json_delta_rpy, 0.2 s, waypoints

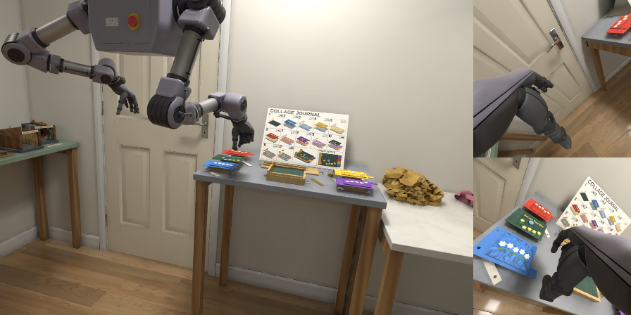R 308 -248 120, 1 0 -100, 100 6 1, 30, tips 15 14 112, 23 74 110, 5 43 75, -11 40 66, -27 38 59. L 291 342 216, 0 0 -100, -100 0 0, 96, tips 15 12 123, 26 -105 124, 5 -106 125, -16 -106 122, -40 -102 103. Base. Camera -858 -763 400, 89 40 -24, 42 -90 7

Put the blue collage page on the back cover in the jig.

{"right": {"position": {"x": 0.0, "y": 0.1, "z": -13.1}, "rotation": {"roll": 0.0, "pitch": -0.1, "yaw": 0.0}, "grip": 0.26, "thumb": {"thumb_x": 0.0, "thumb_y": 4.4, "thumb_z": 0.3}, "index": {"index_x": -0.5, "index_y": -6.2, "index_z": -2.0}, "middle": {"middle_x": 0.0, "middle_y": 0.0, "middle_z": -0.1}, "ring": {"ring_x": 0.1, "ring_y": 0.4, "ring_z": -0.7}, "little": {"little_x": 0.3, "little_y": 0.1, "little_z": 0.0}}, "left": {"position": {"x": 0.5, "y": 0.1, "z": 0.1}}, "base": {"forward": 0.1, "left": -0.1, "turn_left": 0.0}}
